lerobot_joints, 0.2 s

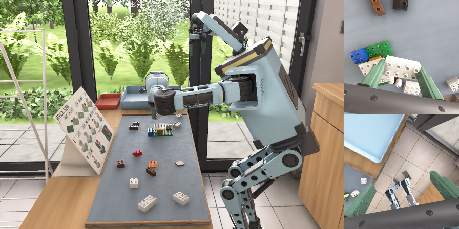R joints 153 55 -87 99 -67 115 -109, 459 -320 1111, 0 0 -100, -38 -93 0, 110. L joints 112 36 -80 100 83 -96 60, 524 164 846, 0 0 -100, -5 -100 0, 63. Torso joints 337. Base. Camera -136 1547 1446, 36 -86 -36, -92 -38 0
{"right_j1.pos": 152.6, "right_j2.pos": 55.4, "right_j3.pos": -86.9, "right_j4.pos": 98.7, "right_j5.pos": -66.6, "right_j6.pos": 114.8, "right_j7.pos": -108.8, "right_grip.pos": 100, "left_j1.pos": 112.2, "left_j2.pos": 36.0, "left_j3.pos": -79.6, "left_j4.pos": 100.2, "left_j5.pos": 83.1, "left_j6.pos": -95.7, "left_j7.pos": 60.1, "left_grip.pos": 57, "t1.pos": 336.9, "forward.pos": 0.0, "left.pos": 0.0, "turn_left.pos": 0.0}

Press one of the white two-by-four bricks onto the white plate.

{"right_j1.pos": 152.7, "right_j2.pos": 55.4, "right_j3.pos": -86.9, "right_j4.pos": 98.7, "right_j5.pos": -66.6, "right_j6.pos": 114.8, "right_j7.pos": -108.8, "right_grip.pos": 100, "left_j1.pos": 110.6, "left_j2.pos": 42.1, "left_j3.pos": -78.0, "left_j4.pos": 105.3, "left_j5.pos": 83.0, "left_j6.pos": -96.1, "left_j7.pos": 74.9, "left_grip.pos": 49, "t1.pos": 336.8, "forward.pos": 0.0, "left.pos": 0.1, "turn_left.pos": 0.0}
